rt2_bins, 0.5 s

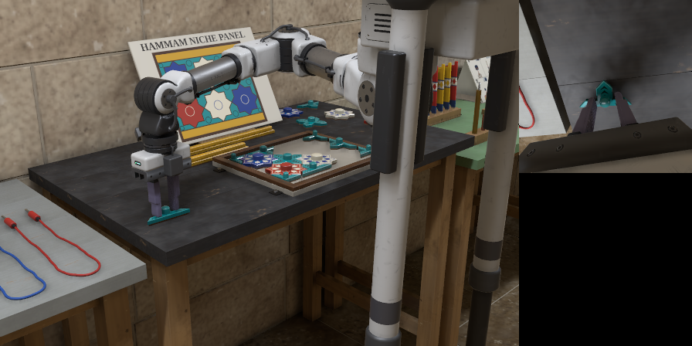R 574 273 25, 0 0 -100, 12 -99 0, 33. Base. Camera -408 869 504, 71 -61 -34, -66 -75 -2

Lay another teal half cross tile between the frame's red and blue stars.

0 128 128 130 128 128 128 219 128 128 128
